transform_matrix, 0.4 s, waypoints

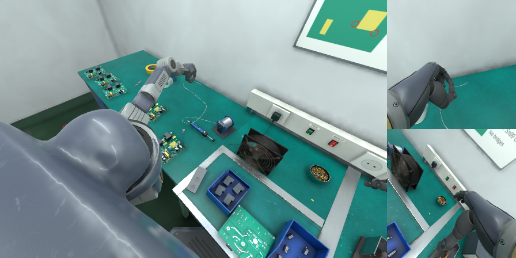R 459 -194 204, 15 7 -99, 89 42 17, 96, tips 15 -22 117, 21 116 118, 4 116 120, -13 117 116, -27 111 98. L 631 610 139, 37 -5 -93, -88 -35 -33, 0, tips 18 -40 107, 19 -50 108, 7 -45 64, -10 -42 57, -22 -41 52. Base. Head 46 49. Camera 87 56 613, 45 46 -76, 71 -70 0
right matrix: -0.428 0.891 0.154 0.459 0.904 0.421 0.074 -0.194 0.001 0.171 -0.985 0.204; gripper: 0.096; thumb: 0.015 -0.022 0.117; index: 0.021 0.116 0.118; middle: 0.004 0.116 0.120; ring: -0.013 0.117 0.116; little: -0.027 0.111 0.098
left matrix: 0.305 -0.877 0.371 0.631 -0.937 -0.345 -0.046 0.610 0.168 -0.333 -0.928 0.139; gripper: 0.000; thumb: 0.018 -0.040 0.107; index: 0.019 -0.050 0.108; middle: 0.007 -0.045 0.064; ring: -0.010 -0.042 0.057; little: -0.022 -0.041 0.052
base: 0.000 0.000 0.000
head: 0.795 0.861

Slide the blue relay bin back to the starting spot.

right thumb: 0.015 -0.023 0.117; middle: 0.004 0.117 0.120; little: -0.028 0.114 0.095
left matrix: 0.306 -0.877 0.372 0.639 -0.937 -0.346 -0.045 0.611 0.168 -0.335 -0.927 0.069; thumb: 0.019 -0.045 0.104; index: 0.020 -0.046 0.105; ring: -0.011 -0.041 0.058; little: -0.021 -0.041 0.053
